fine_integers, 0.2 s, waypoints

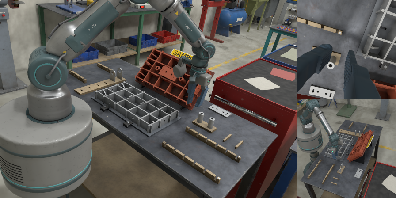R 472 -407 138, 0 0 -100, 25 97 0, 29. Base. Camera -545 -656 692, 80 36 -49, 47 -88 12
47223,-40712,13804,-3932,-31127,-57,2899,0,0,0

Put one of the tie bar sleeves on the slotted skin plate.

49961,-45078,13496,-3947,-31193,42,3298,2,24,0
